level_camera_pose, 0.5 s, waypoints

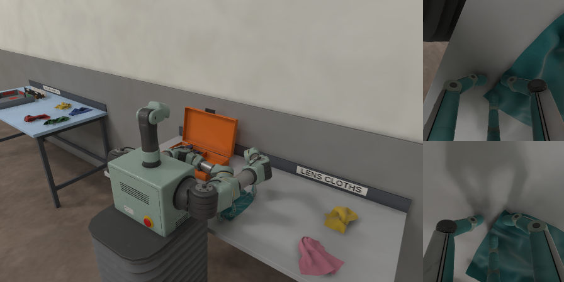R 225 952 1320, 2 100 2, -65 3 -76, 39, tips 0 -29 145, 24 13 145, -24 14 145. L 66 952 1119, -1 100 -2, -48 1 88, 29, tips 0 23 145, 19 -11 144, -19 -11 144. Base. Camera 966, 0 43 90, 100 -1 0
R556738580502600502435503424039t500500500i500500500m500500500 L517738530499600498452501588029t500500500i500500500m500500500 B500500500

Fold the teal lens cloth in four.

R556738580502600502435503424034t500504499i495498499m505497499 L517738530499600498452501588031i498501499m502501499
